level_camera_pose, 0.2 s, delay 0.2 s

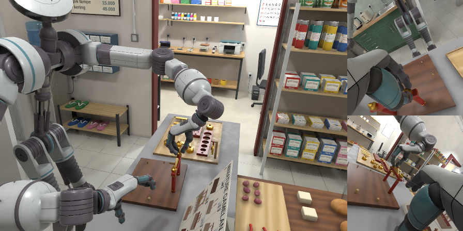R -108 626 669, 33 87 36, 58 -49 65, 119, tips 21 -14 152, 30 130 154, 6 130 154. L 49 604 972, 0 100 1, 100 0 -5, 8, tips 24 -44 152, 33 -70 154, 9 -74 154. Base. Camera 1620, 1 41 91, 100 -4 0
R473656417533587536558451565119t500500500i500500500m500500500 L512651493500600501600500495008t500500500i500500500m500500500 B500500500

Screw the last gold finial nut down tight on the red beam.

R473657418533587536558451566119 L512651493500600500567500574013t500502500i500496500m500498500
